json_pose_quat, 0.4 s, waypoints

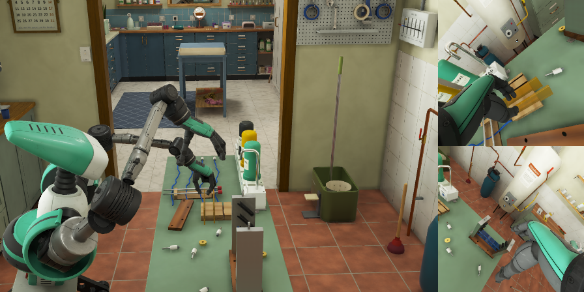R 484 -114 452, 0 0 -100, 100 0 0, 96, tips 15 -12 123, 21 106 124, 4 106 125, -13 107 122, -28 104 102. L 570 311 112, 0 0 -100, -98 21 0, 19, tips 15 -30 124, 23 -64 125, 6 -64 126, -10 -40 66, -21 -39 59. Base. Camera 252 -1363 984, 21 91 -37, 97 -23 -1
{"right": {"position": [0.484, -0.114, 0.452], "rotation": [0.001, -0.707, -0.707, 0.001], "gripper": 0.096, "thumb": [0.015, -0.012, 0.123], "index": [0.021, 0.106, 0.124], "middle": [0.004, 0.106, 0.125], "ring": [-0.013, 0.107, 0.122], "little": [-0.028, 0.104, 0.102]}, "left": {"position": [0.570, 0.311, 0.112], "rotation": [0.002, 0.629, -0.778, -0.001], "gripper": 0.019, "thumb": [0.015, -0.030, 0.124], "index": [0.023, -0.064, 0.125], "middle": [0.006, -0.064, 0.126], "ring": [-0.010, -0.040, 0.066], "little": [-0.021, -0.039, 0.059]}, "base": [0.000, 0.000, 0.000]}

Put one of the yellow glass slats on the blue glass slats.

{"right": {"position": [0.484, -0.115, 0.453]}, "left": {"position": [0.571, 0.311, 0.068], "rotation": [-0.001, 0.629, -0.777, -0.001], "gripper": 0.018, "index": [0.024, -0.063, 0.125], "middle": [0.006, -0.063, 0.126]}}
